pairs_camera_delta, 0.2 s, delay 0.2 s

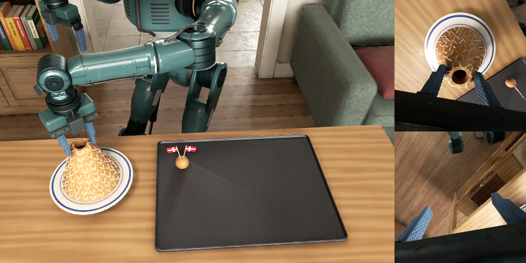R -394 -276 1046, 0 69 72, 86 37 -36, 110. L -284 30 827, 0 70 72, 78 -45 44, 54. Base. Camera 802, 0 -69 -72

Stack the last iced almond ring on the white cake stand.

L: grip=+15
